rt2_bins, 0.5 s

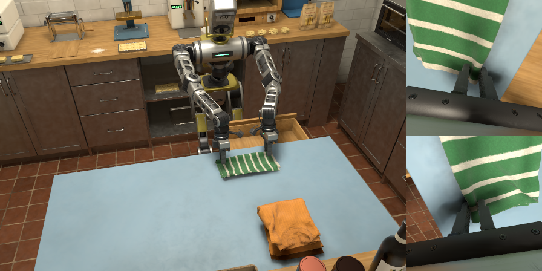R 656 -119 835, 18 0 -98, 98 4 18, 17. L 646 103 835, 19 1 -98, -98 -4 -19, 19. Base. Camera 1832 -397 1932, -78 12 -62, 18 98 -2

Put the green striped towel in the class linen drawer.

0 129 128 127 128 125 128 237 129 128 128 129 125 129 237 128 128 128
